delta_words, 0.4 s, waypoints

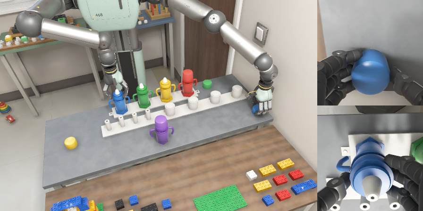R -275 807 971, 1 100 0, 94 -1 34, 51, tips 0 -33 144, 23 27 145, 0 36 146, -23 27 145. L 446 907 911, 0 100 1, -26 -1 97, 43, tips 0 32 144, 23 -19 145, 0 -29 147, -23 -21 146. Base. Camera 933, -5 68 73, 100 7 0

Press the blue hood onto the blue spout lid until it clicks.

R right 1 up 1 away 1 cw 49 close 15t500524493i500489498m500482497r500492499 L away 1 close 15t500457480i500520492m500535486r500527488 B500500500
